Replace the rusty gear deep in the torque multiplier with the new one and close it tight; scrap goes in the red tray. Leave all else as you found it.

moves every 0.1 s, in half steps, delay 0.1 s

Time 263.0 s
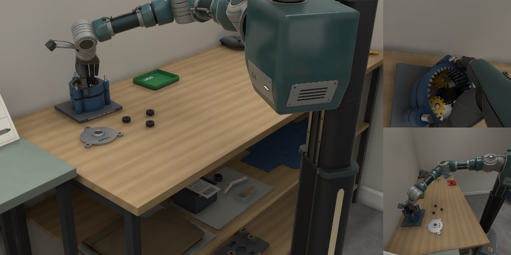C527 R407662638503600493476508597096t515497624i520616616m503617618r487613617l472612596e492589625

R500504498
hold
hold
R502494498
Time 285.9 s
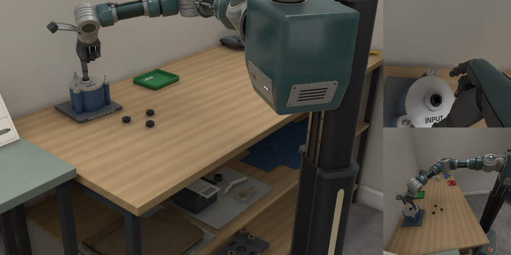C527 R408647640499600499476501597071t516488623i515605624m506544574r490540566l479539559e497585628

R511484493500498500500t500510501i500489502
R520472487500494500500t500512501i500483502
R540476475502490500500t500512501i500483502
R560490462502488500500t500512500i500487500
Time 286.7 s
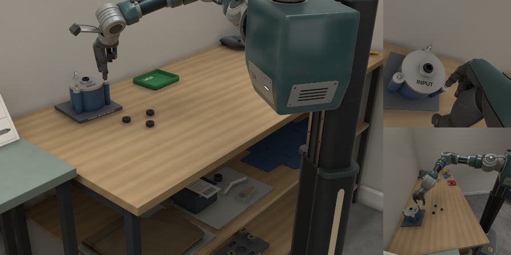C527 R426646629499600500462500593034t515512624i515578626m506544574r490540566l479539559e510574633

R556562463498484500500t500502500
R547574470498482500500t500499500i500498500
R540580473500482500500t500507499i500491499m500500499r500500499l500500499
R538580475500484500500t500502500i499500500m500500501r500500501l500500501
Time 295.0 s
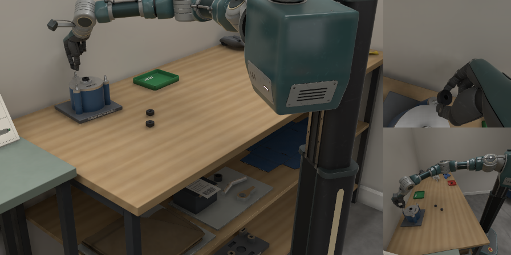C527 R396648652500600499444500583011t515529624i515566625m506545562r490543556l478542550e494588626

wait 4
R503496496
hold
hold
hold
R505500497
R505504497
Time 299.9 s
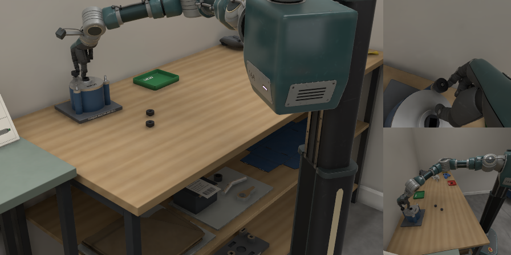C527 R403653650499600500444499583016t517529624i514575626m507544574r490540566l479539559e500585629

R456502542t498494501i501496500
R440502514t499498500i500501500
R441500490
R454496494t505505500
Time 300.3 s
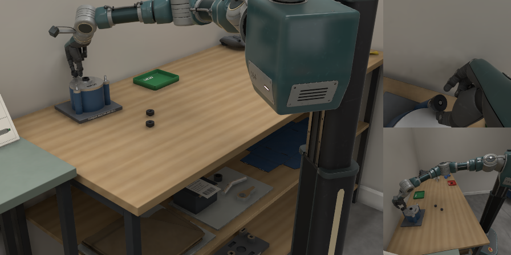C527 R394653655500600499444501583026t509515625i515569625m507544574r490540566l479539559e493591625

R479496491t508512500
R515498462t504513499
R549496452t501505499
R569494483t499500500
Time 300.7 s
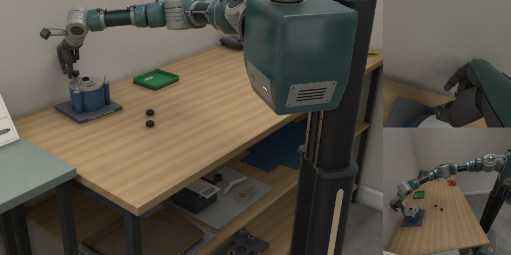C527 R392654649500600500444500583017t517525624i515570625m507544574r490540566l479539559e489594622

R566496507
R554500506t499498500
R528498504i500488499
R491500533i501489499
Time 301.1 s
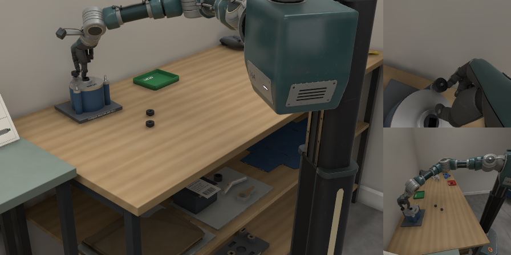C527 R403653650499600500444499583016t517528624i514575626m507544574r490540566l479539559e500586629

R458502543t498494501i501494499
R440502514t499498501i501500500
R441500488i500502500
R454496494t504506499i499503500e446520464
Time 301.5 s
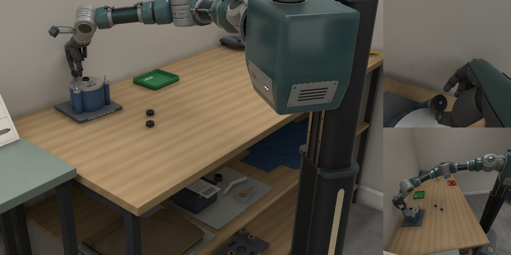C527 R394653655500600499444501583026t509515625i516568625m507544574r490540566l479539559e493592624

R479496493t506512499i499502500
R517496464t503511498
R549496452t500504499
R569494481t499500500
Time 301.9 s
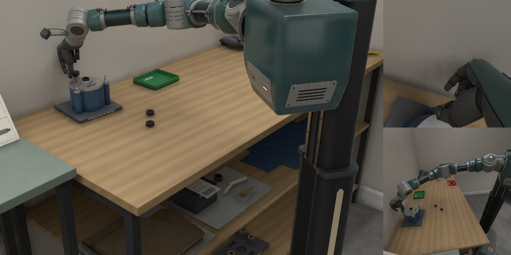C527 R390654651500600500444500583018t516524624i515570625m507544574r490540566l479539559e489593622

R566496505t499498501
R554500504
R526498504i501487499
R489500533t498495501i501490499
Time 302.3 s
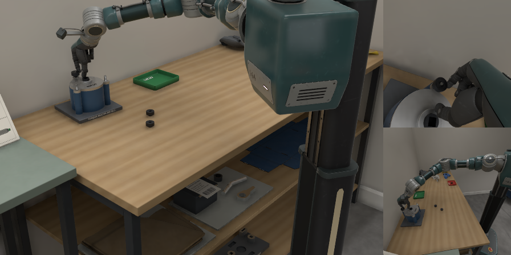C527 R403653650499600500444499583015t517529624i514575626m507544574r490540566l479539559e500585629

R458502543t498494501
R440500514t499498500i500501500
R441498490
R454496494t504505499
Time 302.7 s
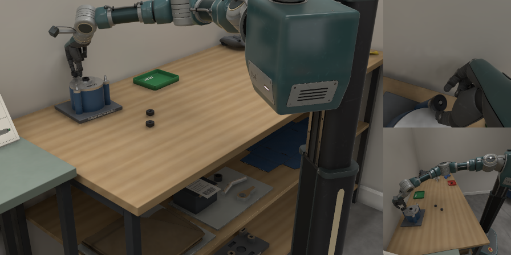C527 R394653655500600499444501583026t509515625i515569625m507544574r490540566l479539559e493592624

R479496491t507512499
R515498462t503512498
R549496452t501505499
R569494483t499500500
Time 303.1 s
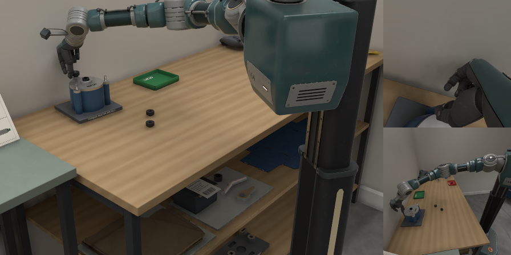C527 R392654649500600500444500583017t516525624i515570625m507544574r490540566l479539559e489594622

R566496507t499498501
R554500506t499498501
R528498504i499487499
R489500533t498496501i500488499
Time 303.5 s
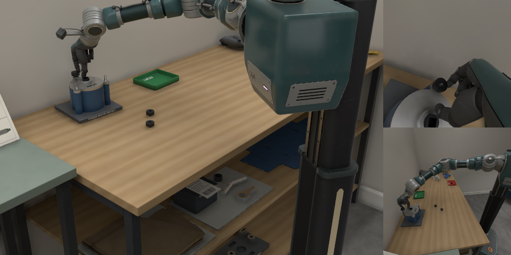C527 R403653650499600500444499583016t517528624i515575626m507544574r490540566l479539559e500586629

R458502543t497494501
R440502514t499498500i500501500
R441500488
R453496491t505505500
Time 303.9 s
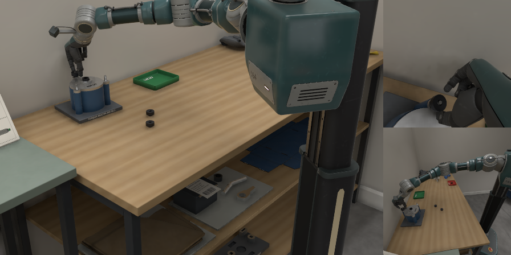C527 R394653655500600499444501583026t508515625i515568625m507544574r490540566l479539559e493592624

R479498491t508512499e476508483
R515498464t504513499i500501500e514484514
R549494454t501505499e546472535
R569494483t499500500
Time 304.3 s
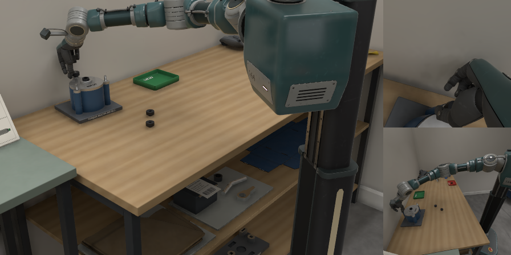C527 R392654649500600500444500583017t516525624i515570625m507544574r490540566l479539559e489594622

R566496507t499497500
R554500504i499493499
R526498502i500488499
R489500533t498495501i501490499
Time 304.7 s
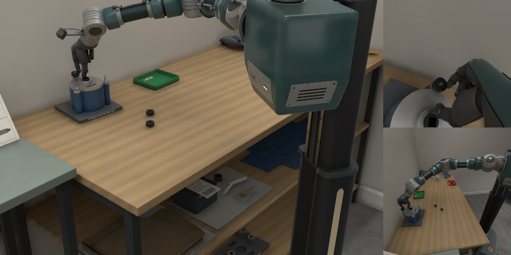C527 R403653650499600500444499583015t517529623i514574626m507544574r490540566l479539559e500585629

R457502545t497494502i500495500
R440502514t499498501i500501500
R441500488
R454496494t504505499
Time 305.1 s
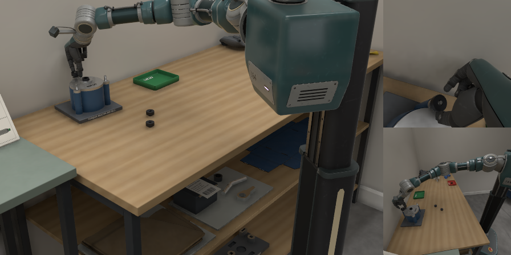C527 R394654655500600499444501583026t509515625i515569625m507544574r490540566l479539559e493592625

R480496497t507512499
R517496482t503513498
R540496473t501507499
R542494488t499500500
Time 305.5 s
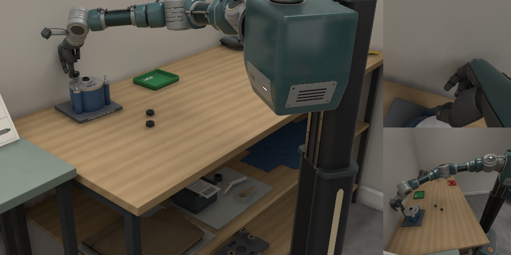C527 R392654652500600500444500583017t516525624i515570625m507544574r490540566l479539559e489594622

R526496502
R510498503
Rt499498500
hold
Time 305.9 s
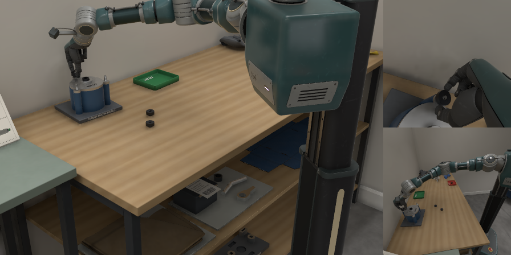C527 R396653652500600500444500583017t515524624i515570625m507544574r490540566l479539559e494591625

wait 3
R504498499
hold
R504498499
hold
hold
R493498479
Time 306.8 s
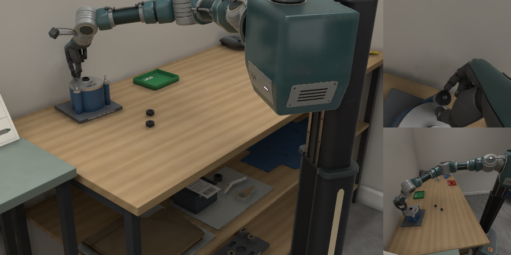C527 R397653652500600500444500583019t515523624i515570625m507544574r490540566l479539559e494591625

R489498464
R517498480
R550496507
R559496512
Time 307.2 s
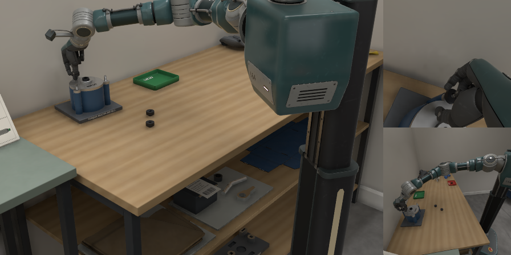C527 R396653647499600500443500582020t515523624i515572626m507544574r490540566l479539559e494591625

R548498505i499489499
R509500519t499498501i500486499
R471502546t498494502i500491499
R443502530i500499500
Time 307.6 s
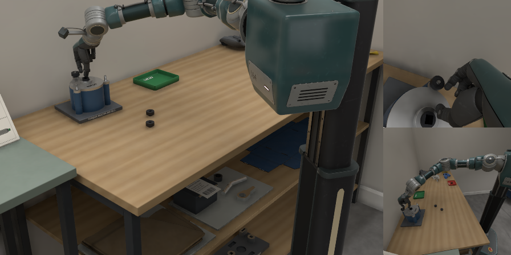C527 R404653652499600500444500583017t515525624i515570625m507544574r490540566l479539559e500586629

R438502495t500499500i500502500
R449498487t501502499i500503500
R466498495t508509499i500502500
R501498478t506514499
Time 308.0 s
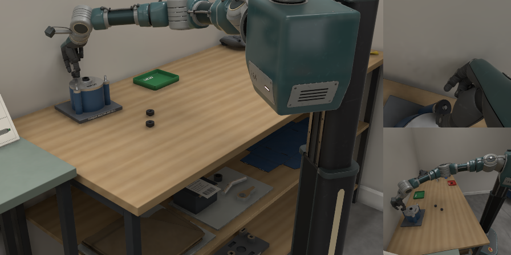C527 R393653654500600499444501583028t508513625i515569625m507544574r490540566l479539559e488595621

R537498451t503510499
R563494468t501503500
R570494502t499499500
R559498508t498497501
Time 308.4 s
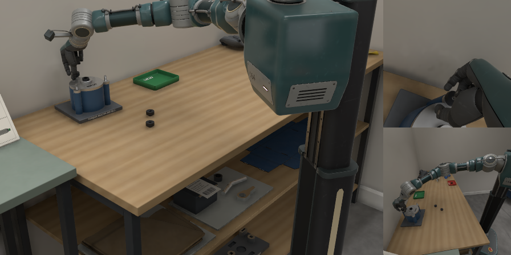C527 R396654648499600500443499582017t517526624i516572625m507544574r490540566l479539559e494592625

R543498498i499489499
R503498519i500489499
R469502546t497492501i500493499e461532478
R445502529t499496500i500499500
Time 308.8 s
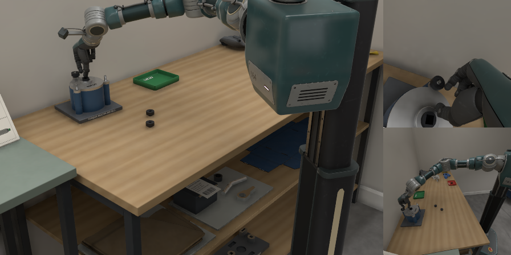C527 R403653652499600500444500583016t516526624i515570625m507544574r490540566l479539559e500587629

R438500493t500499500i500502501
R449498489
R466498495t508509500i500501500
R501498478t506514499
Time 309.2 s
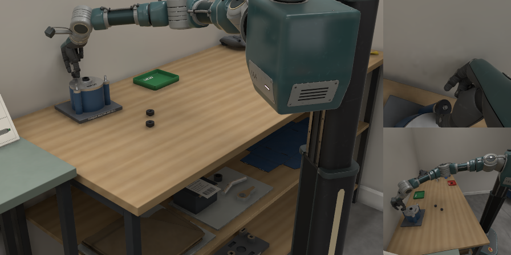C527 R393654654500600499444501583029t508513625i515570626m507544574r490540566l479539559e488594621

R535496450t503511498
R563494468t500503500
R570494502t499498500
R559498508
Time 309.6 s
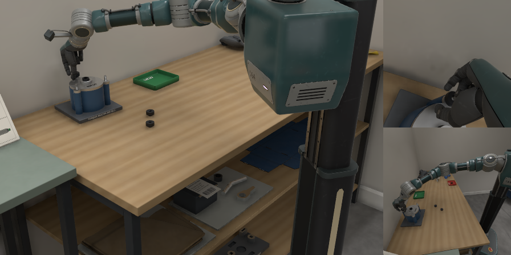C527 R396654648499600500443499582016t517527624i515572626m507544574r490540566l479539559e494591625

R543500498t499498500i500489499
R503500519t498496501i501490499
R469502546t497492502
R445502529i500499500
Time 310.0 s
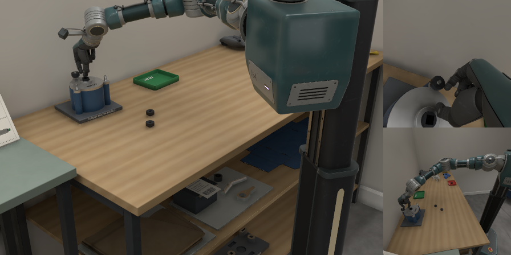C527 R403653652499600500444500583015t516526624i515570625m507544574r490540566l479539559e500586629

R438500493t500499500i500502500
R449496487
R466496495t508509499
R499496480t506514499
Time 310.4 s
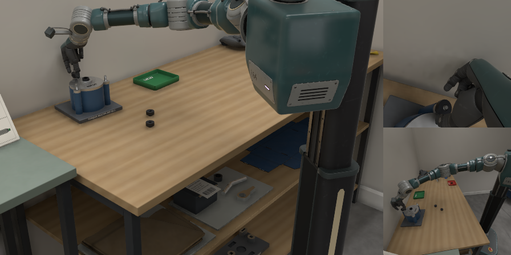C527 R392654654500600499443501582029t512513625i515570625m507544574r490540566l479539559e488595621

R535496454t502510498
R561494470t500503500
R568496503t499499500
R555498510t498497501
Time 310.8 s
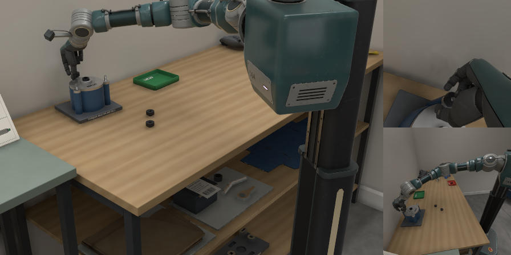C527 R394654648500600500444500583016t517526624i515570625m507544574r490540566l479539559e494592625

R536500499i499492499
R501498506i500493499
R477500519500496498500t498494501
R475500517500488500500i500499500
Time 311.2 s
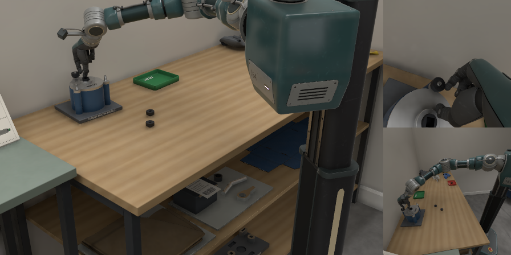C527 R402654651499600500444500583016t516526624i515570625m507544574r490540566l479539559e499587628

R489500505500478500500t500499500i500501501
R500496498500472500500
R501494496500470502500
R497498494500470502500
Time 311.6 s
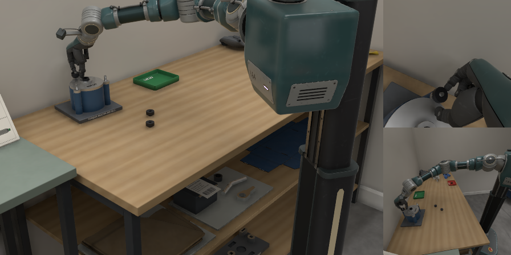C527 R398654653500600500432501574019t515523625i515570626m507544574r490540566l479539559e498589627

R497500494500472500500
R497498495500472500500
R497496495500474502500
R501498496502484502500
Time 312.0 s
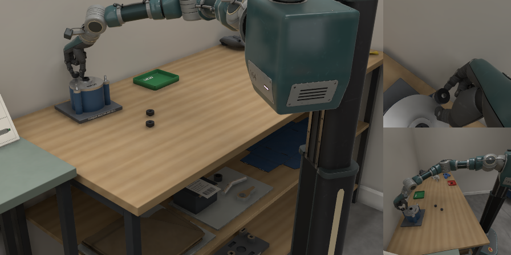C527 R397654652500600499418500557019t515523625i515570626m507544574r490540566l479539559e499588628

hold
R503498496500498500500
hold
R502498498
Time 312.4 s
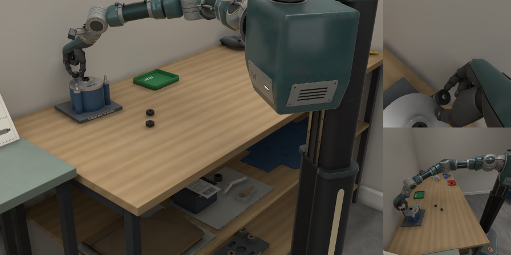C527 R397654652500600500414500551019t515523625i515570626m507544574r490540566l479539559e499587628

Rt500504500i500495500
Rt500506500i500493500
Ri500493500
Rt500502500i500497499
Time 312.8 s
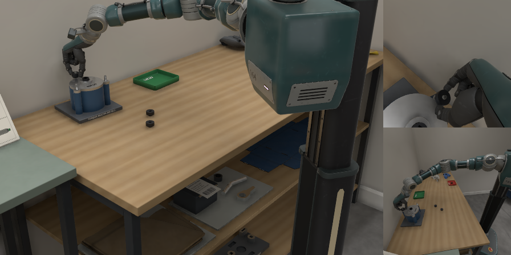C527 R397654652500600500414500551014t515526625i515567626m507544574r490540566l479539559e499588628

Rt501512497i502485496m500500499r500500499l500500499
Rt502525492i504474490m500500497r500500497l500500497
Rt504534486i507466484
Rm500500497r500500497
Rt504534486i507466484m500500497r500500497l501501498
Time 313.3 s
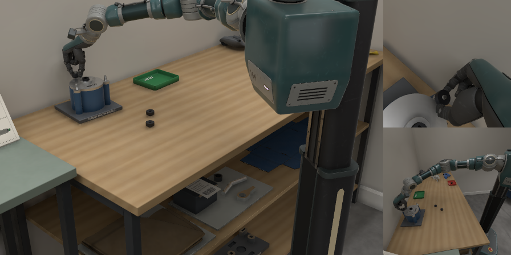C527 R397654652500600500414500551011t515528624i515564626m507544572r490540563l479539557e499587628

Rt505533486m500500497l501501498
Rm500500497r500500497l501501498
R503496494500502500500m500500497l500500498
R503496494500512500500m500500497r500501497l500500498
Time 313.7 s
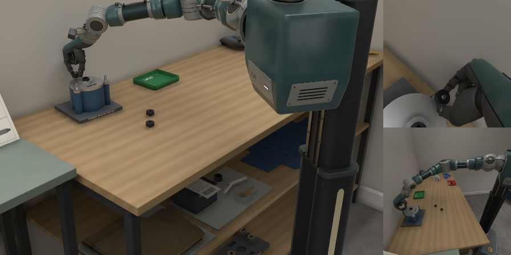C527 R397654653500600500414500551010t514529624i515564625m507544569r490540561l479540555e499587628

R503496494500524500500
R503496494500530500500m500500497l500501498
R503496494500532500500r499501498
R503496496500532500500e483510490
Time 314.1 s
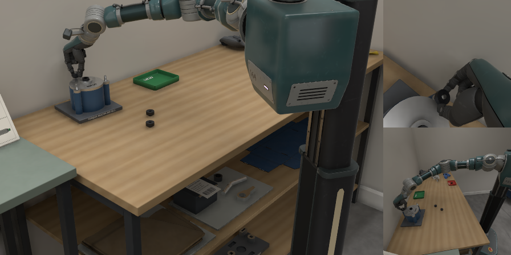C527 R397654652500600500422500563010t513529624i515564625m507544565r491541558l479541552e498588628

R503498494500530500500
R503496494500530500500
R503496494498530500500
R501498494498532500500
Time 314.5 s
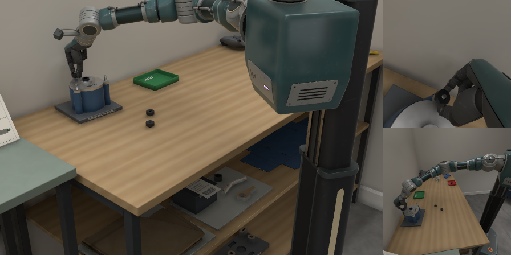C527 R397654652500600500438500579010t513530624i515564625m507544563r490542556l478541551e496590626

R501496496500532500500
R501496494500530500500
R501498494500530500500t508532486m500501499r500501499
R503498496500532500500
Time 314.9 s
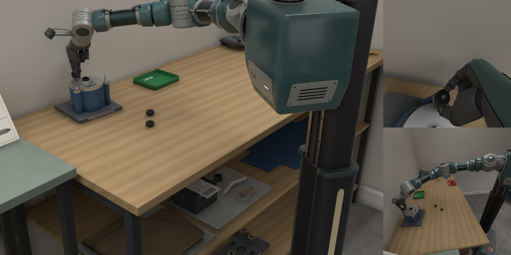C527 R397654652500600500457500590010t513530624i515564625m507544563r490542556l478541551e491593623

R501496496500532500500
R501496496500530500500
R501498496500530502500
R501496496500530502500
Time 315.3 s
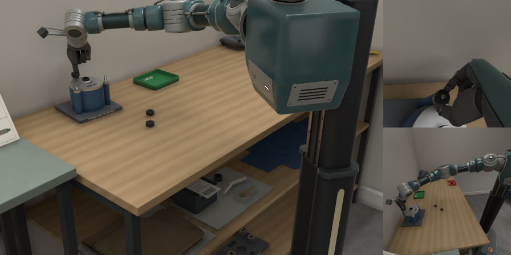C527 R397654652500600500479500598010t515529624i515564625m507545562r490543556l478541551e486596619

R501496496500532500500
R499498496500532500500
R501496496500528500500
R501496496500518500500
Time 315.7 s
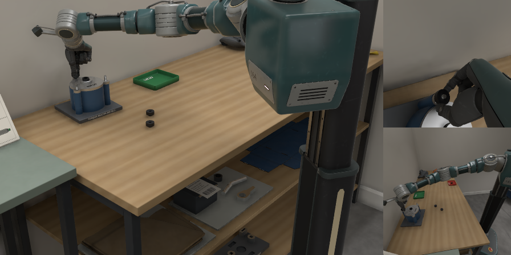C527 R397654652500600500502500600010t515529624i515564625m507545562r490543556l478541551e480598614

hold
hold
R504498499
hold
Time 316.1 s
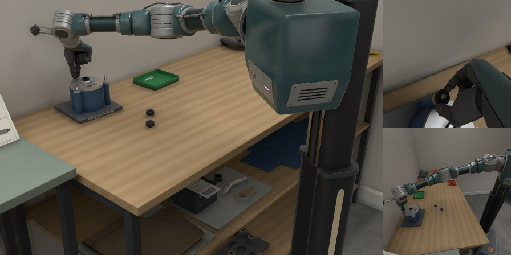C527 R397654652500600500510500600010t515529624i515564625m507545562r490543556l478541551e478599612

hold
hold
R504498499
hold
hold
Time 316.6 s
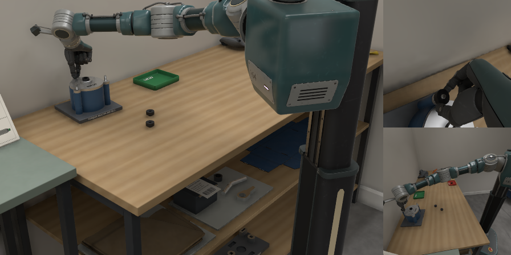C527 R397654652500600500510500600010t516529624i515564625m507545562r490543556l478541551e478599613

R502498498
Rt503531487i506469486
Rt502516495i503484495
Rt501500500i500500501
Rt500499500i500501500
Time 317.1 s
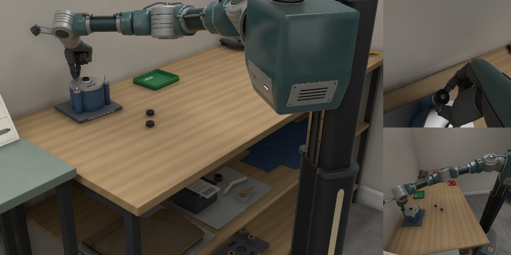C527 R397654652500600500510500600011t516528624i515564626m507545562r490543556l478541551e478599613

Rt500499500i500501500
Rt500499500i500501499
Rt500498499i500503499
Rt500493499i500508499m500499505r500498503l500498502
Rt499494500i500507500m500499506r500498506l500498505
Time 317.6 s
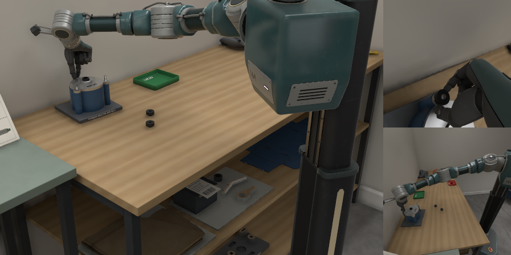C527 R397654652500600500510500600016t516525624i515567625m507545562r490542556l478541551e478599613

Rt499496500i500504500m499500506r500499505l501498505
Rm499500506r500500503l500500502
Rt500501500m500500505r500500502l500500502
Rm500499504r500500502l500500502
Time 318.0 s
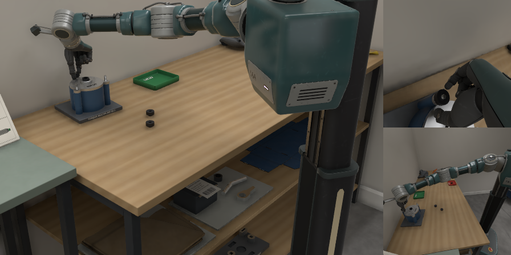C527 R397654652500600500510500600024t515520624i515573625m506544570r490541561l479539556e478599613

Rm500500502r500500502l501499503
Rr500500502l501500502
Rm500500501r500500502
Rr500500502l500500501
Rl500500501
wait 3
R503498496
hold
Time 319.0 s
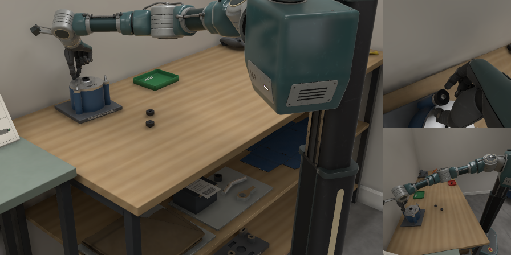C527 R397654652500600500510500600023t516521624i515573625m506543574r490541566l479539560e478599613

hold
R504496499500498502500i500501500
R503496496500484502500i500499500
R501496496500470500500t500509499i501491499m500500499r500500499l500500499
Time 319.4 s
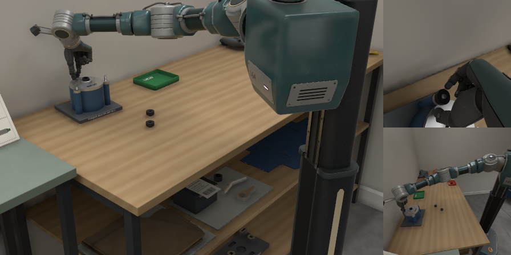C527 R397654652500600500510500600023t516521624i515573625m506543574r490541566l479539560e479599613

R500496498500464500500t500501500i500499500m500500501r500500501l501500500
R502496498500464500500t500505500i500496500m499500500r500499500
R502496498500462500500t501516496i502485496m500500498r500500498l500501498
R502496498500462502500t502528491i503472491m500500497r500500497l500500497
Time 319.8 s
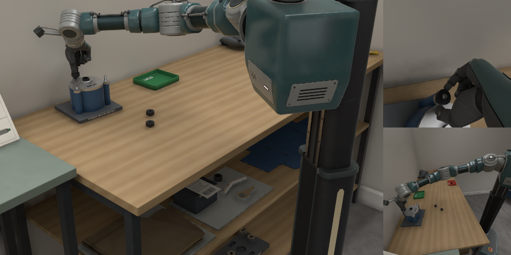C527 R397654652500600500485500599017t515524624i515570625m506543574r490540566l479539560e485597618

R502496498500464502500t499495501i499503501m500500501r500500501l500500501
R502496498500464502500t499492501i500505501r500500502l500500502
R502496498500462500500t499491501i500506501l500500502
R501496494500466500500t499495501i500503500
